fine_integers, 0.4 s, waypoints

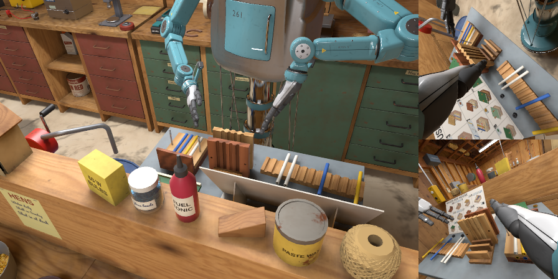R 336 -7 154, -12 91 -39, 98 16 8, 28, tips 55 104 74, 27 143 97, 4 150 107. L 329 304 217, 12 59 -80, -41 76 50, 30, tips 56 -104 74, 26 -143 97, 4 -154 102. Base. Camera 1099 591 835, -59 -49 -64, -59 80 -6
33626,-664,15381,-13224,-16452,-9636,2754,5524,10381,7411,2672,14301,9710,430,14969,10670,32944,30432,21704,-5336,27158,8525,2961,5563,-10361,7447,2636,-14295,9725,427,-15350,10191,0,0,0

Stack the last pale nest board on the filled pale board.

33416,4068,14288,-12771,-13600,-10918,2759,5525,10384,7401,2676,14298,9715,429,15148,10388,32928,30564,16205,-5352,27049,8585,2972,5574,-10347,7453,2643,-14297,9720,400,-15324,10194,-9,3,-1
